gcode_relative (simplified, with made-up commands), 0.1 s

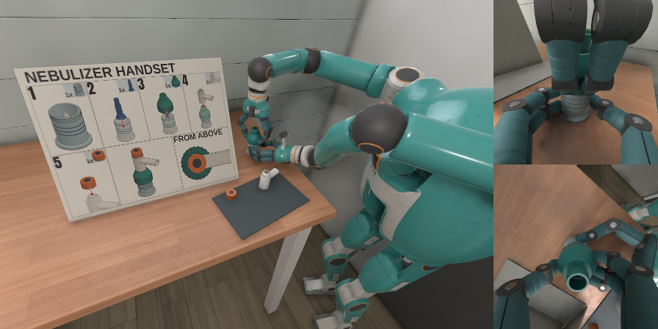R 485 -256 71, -1 -1 -100, -86 52 1, 42, tips 0 -29 144, 12 31 146, -12 29 146. L 474 -251 26, 77 -58 -25, -60 -80 0, 35, tips 0 26 144, 12 -26 146, -12 -25 146. Base. Camera 606 421 520, -12 -75 -65, -99 10 7

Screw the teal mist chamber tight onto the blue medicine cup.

T1 G91 G1 X0.0 Y-0.6 Z-1.3 A0.2 B0.2 C-11.8 S27.0
T2 G91 G1 X0.0 Y0.0 Z0.0 A0.0 B0.0 C0.0 S20.3
